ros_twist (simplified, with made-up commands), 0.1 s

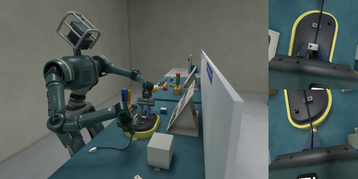R 479 -164 66, 0 53 -85, 100 0 0, 4. L 485 37 81, 0 -50 -87, -100 -1 0, 34. Base. Camera 804 -916 524, -36 90 -25, 93 36 -4

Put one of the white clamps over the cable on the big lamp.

right_twist: {linear: {x: 0.000, y: 0.000, z: 0.000}, angular: {x: 0.00, y: 0.00, z: 0.00}}
right_gripper: {position: 0.000}
left_twist: {linear: {x: 0.000, y: 0.000, z: 0.000}, angular: {x: 0.00, y: 0.00, z: 0.00}}
left_gripper: {position: 0.031}
cmd_vel: {linear: {x: 0.000, y: 0.000}, angular: {z: 0.00}}
